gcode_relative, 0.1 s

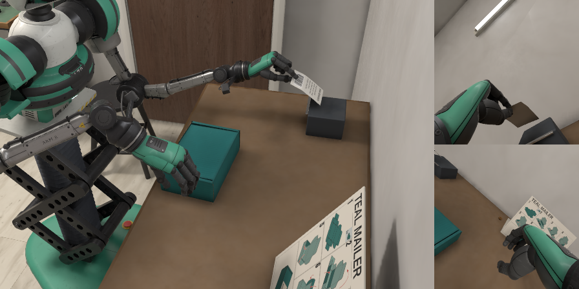R 539 -267 186, 13 2 -99, 98 18 13, 34, tips 15 23 124, 21 71 125, 4 72 125, -12 72 121, -27 74 109. L 678 283 166, 92 8 -38, -38 -4 -93, 0, tips 15 -41 124, 16 -53 126, 7 -44 67, -10 -42 59, -22 -40 54. Base. Camera 870 -901 861, -27 73 -63, 94 33 -2

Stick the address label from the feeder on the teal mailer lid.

T1 G91 G1 X0.0 Y0.0 Z0.0 A0.0 B0.0 C0.0 S34.3
T2 G91 G1 X-0.3 Y-0.2 Z-0.2
